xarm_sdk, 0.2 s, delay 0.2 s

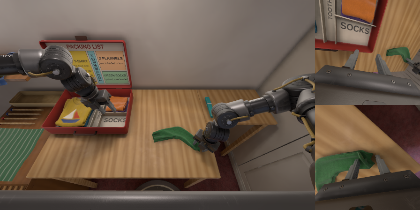R 367 -228 15, 6 7 -100, -65 -76 -9, 47. L 483 243 192, 4 -24 -97, -1 -97 24, 50. Base. Head 0 52. Camera 125 0 691, 62 0 -79, 0 -100 0
right.set_servo_cartesian([367.5, -228.5, 15.2, -174.9, 0.1, -40.4])
right.set_gripper_position(364)
left.set_servo_cartesian([482.6, 242.6, 191.6, 166.0, -2.5, 0.3])
left.set_gripper_position(390)
base.move(0.0, 0.0, 0.0)
head.move(0.1, 51.9)

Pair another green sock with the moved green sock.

right.set_servo_cartesian([371.3, -223.7, 15.1, -173.0, -0.1, -40.4])
right.set_gripper_position(248)
